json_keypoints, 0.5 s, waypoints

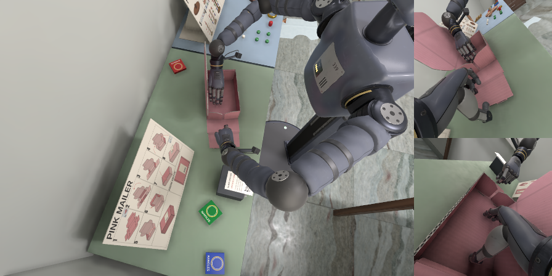R 443 -178 15, 2 2 -100, 1 100 2, 96, tips 15 -11 122, 22 106 124, 4 109 124, -13 107 122, -28 104 103. L 429 93 26, 0 -16 -99, -6 98 -16, 30, tips 16 -16 107, 16 -78 107, 6 -43 74, -10 -40 66, -22 -39 59. Base. Camera 546 470 973, -3 -38 -92, -100 6 1
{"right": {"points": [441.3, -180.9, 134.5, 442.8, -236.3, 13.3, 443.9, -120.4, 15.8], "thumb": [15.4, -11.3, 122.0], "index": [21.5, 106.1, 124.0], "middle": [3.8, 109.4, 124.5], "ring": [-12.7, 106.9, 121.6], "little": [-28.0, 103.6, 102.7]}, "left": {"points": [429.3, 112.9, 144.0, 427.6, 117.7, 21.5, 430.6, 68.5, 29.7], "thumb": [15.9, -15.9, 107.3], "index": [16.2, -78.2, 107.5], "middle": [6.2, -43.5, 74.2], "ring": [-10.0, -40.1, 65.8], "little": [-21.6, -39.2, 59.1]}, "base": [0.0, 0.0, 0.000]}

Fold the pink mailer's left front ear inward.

{"right": {"points": [440.5, -183.3, 119.7, 439.8, -238.1, -0.2, 441.2, -128.8, -0.4], "thumb": [18.1, -8.1, 122.5], "index": [21.4, 106.3, 124.4], "middle": [3.9, 91.6, 128.6], "ring": [-12.6, 107.1, 121.6], "little": [-28.4, 104.8, 101.7]}, "left": {"points": [440.2, 118.3, 139.7, 440.3, 121.8, 17.1, 439.3, 72.1, 26.1], "thumb": [16.0, -15.5, 107.3], "index": [16.2, -78.4, 107.4], "middle": [6.2, -43.5, 74.5], "ring": [-10.0, -40.2, 65.7], "little": [-21.3, -39.3, 59.2]}}
